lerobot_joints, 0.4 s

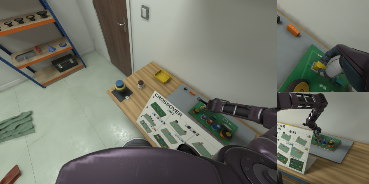R joints 66 74 -119 90 24 -46 122, 387 -490 55, 0 0 -100, 56 -83 0, 10, tips 11 26 104, 17 48 105, 6 50 104, -9 36 47, -18 35 43. Torso joints 786. Base. Camera 119 -2 693, 54 0 -84, 0 -100 0
{"j1.pos": 66.4, "j2.pos": 73.8, "j3.pos": -119.1, "j4.pos": 90.0, "j5.pos": 24.1, "j6.pos": -45.8, "j7.pos": 121.6, "grip.pos": 12, "thumb_x.pos": 10.9, "thumb_y.pos": 26.4, "thumb_z.pos": 103.8, "index_x.pos": 17.1, "index_y.pos": 48.5, "index_z.pos": 105.5, "middle_x.pos": 5.9, "middle_y.pos": 49.6, "middle_z.pos": 104.5, "ring_x.pos": -8.8, "ring_y.pos": 36.0, "ring_z.pos": 47.3, "little_x.pos": -18.3, "little_y.pos": 34.9, "little_z.pos": 43.0, "t1.pos": 786.0, "forward.pos": 0.0, "left.pos": 0.0, "turn_left.pos": 0.0}

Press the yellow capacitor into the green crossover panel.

{"j1.pos": 64.4, "j2.pos": 72.0, "j3.pos": -119.1, "j4.pos": 87.3, "j5.pos": 23.4, "j6.pos": -44.2, "j7.pos": 123.3, "grip.pos": 0, "thumb_x.pos": 15.7, "thumb_y.pos": 56.7, "thumb_z.pos": 89.9, "index_x.pos": 17.0, "index_y.pos": 33.4, "index_z.pos": 99.1, "middle_x.pos": 4.2, "middle_y.pos": 35.7, "middle_z.pos": 98.5, "ring_x.pos": -9.0, "ring_y.pos": 36.2, "ring_z.pos": 47.2, "little_x.pos": -18.0, "little_y.pos": 34.9, "little_z.pos": 43.0, "t1.pos": 785.6, "forward.pos": 0.0, "left.pos": 0.0, "turn_left.pos": 0.0}
